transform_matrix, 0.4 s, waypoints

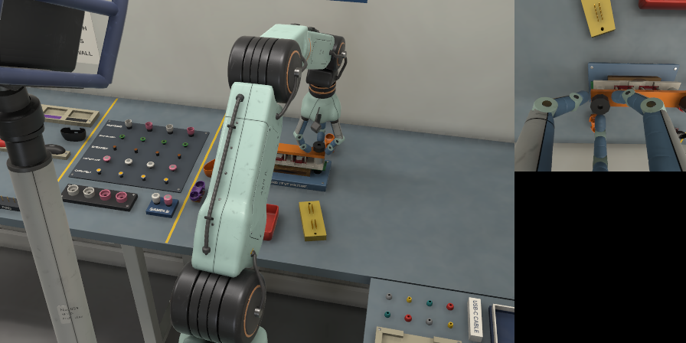R 495 -267 105, 0 0 -100, 75 66 0, 39, tips 0 -27 146, 24 14 146, -24 14 146. Base. Camera -628 -8 1002, 76 -7 -65, -12 -99 -2
matrix: -0.661 0.750 -0.003 0.495 0.750 0.661 0.000 -0.267 0.002 -0.002 -1.000 0.105; gripper: 0.039; thumb: 0.000 -0.027 0.146; index: 0.024 0.014 0.146; middle: -0.024 0.014 0.146
base: 0.000 0.000 0.000

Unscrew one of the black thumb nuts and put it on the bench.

matrix: 0.238 0.971 -0.002 0.495 0.971 -0.238 0.002 -0.267 0.001 -0.002 -1.000 0.104
